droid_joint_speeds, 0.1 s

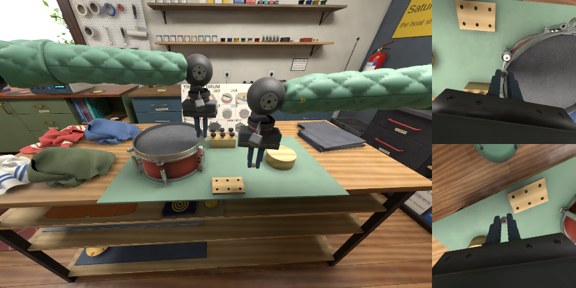R joints 116 46 -98 134 -70 86 -86, 510 -112 122, 0 0 -100, 13 99 0, 14. L joints 118 37 -101 117 113 -86 71, 625 62 166, 0 0 -100, 10 99 0, 14. Torso joints 482. Base. Head 1 32. Camera 150 1 423, 84 1 -54, 2 -100 0

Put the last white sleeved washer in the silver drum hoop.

[0.00, -0.53, 0.08, -0.20, 0.08, -0.12, 0.19, 1.00, -0.07, 0.12, -0.10, -0.33, -0.04, -0.08, -0.27, 1.00, 0.010, 0.000, 0.000, 0.00, 0.00, 0.00]
